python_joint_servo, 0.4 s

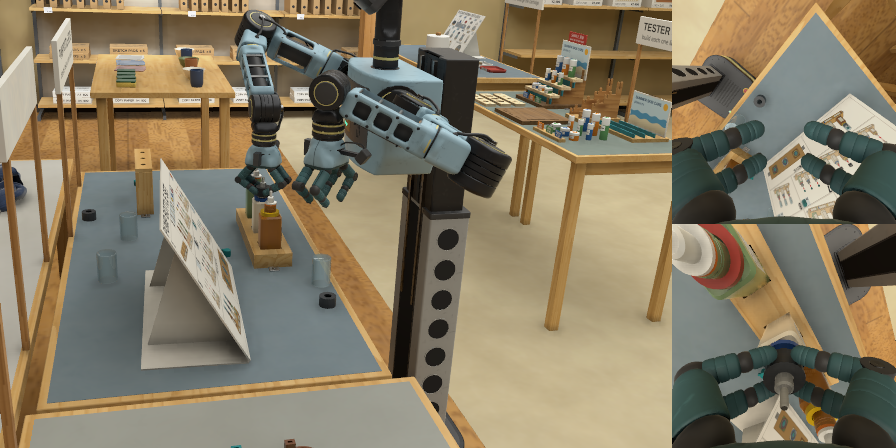R joints 117 19 -119 121 -76 61 122, 334 -28 121, 0 0 -100, -87 50 0, 11, tips 19 -13 107, 19 14 108, -19 14 108, -19 -14 108. L joints 116 106 -91 131 -80 113 68, 289 409 249, 0 0 -100, 75 66 0, 33, tips 19 25 109, 19 -25 109, -19 -24 109, -19 25 109. Torso joints 683. Base. Camera 628 1726 728, -25 -90 -35, -97 25 5
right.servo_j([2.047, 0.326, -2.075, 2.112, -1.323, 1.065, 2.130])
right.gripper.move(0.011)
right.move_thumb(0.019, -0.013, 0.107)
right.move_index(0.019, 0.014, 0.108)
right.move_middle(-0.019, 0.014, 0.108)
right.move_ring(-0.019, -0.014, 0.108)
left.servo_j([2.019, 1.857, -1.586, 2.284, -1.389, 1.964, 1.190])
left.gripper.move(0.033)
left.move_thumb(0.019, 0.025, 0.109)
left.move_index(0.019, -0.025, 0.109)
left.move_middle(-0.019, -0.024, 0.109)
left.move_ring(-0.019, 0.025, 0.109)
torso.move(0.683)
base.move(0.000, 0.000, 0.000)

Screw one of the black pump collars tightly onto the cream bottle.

right.servo_j([2.067, 0.314, -2.090, 2.111, -1.306, 1.050, 2.406])
right.gripper.move(0.000)
right.move_thumb(0.019, -0.007, 0.104)
right.move_index(0.019, 0.005, 0.102)
right.move_middle(-0.019, 0.005, 0.102)
right.move_ring(-0.019, -0.004, 0.102)
left.gripper.move(0.034)
